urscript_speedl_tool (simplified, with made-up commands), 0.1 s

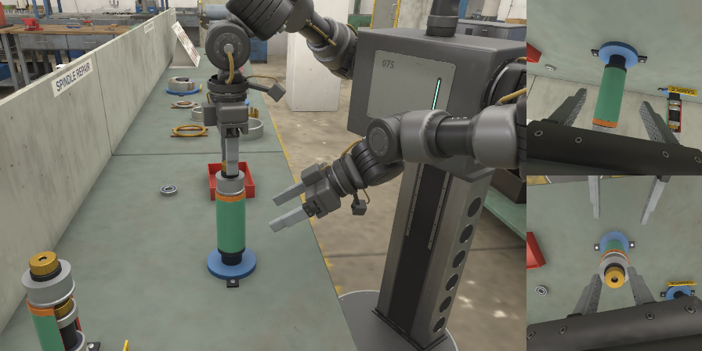R -56 299 661, 0 100 0, 25 0 -97, 42. L 37 396 649, -82 57 8, -9 0 -100, 84. Base. Camera 1353, 1 44 90, 100 -2 0

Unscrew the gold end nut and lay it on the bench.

right: speedl(in_tool([-0.003, -0.003, 0.000, 0.00, 0.00, 0.00]), a=5)
right: rq_move(251)
left: speedl(in_tool([0.000, 0.000, 0.000, 0.00, 0.00, 0.00]), a=5)
left: rq_move(60)
set_base([0.000, 0.000, 0.00])
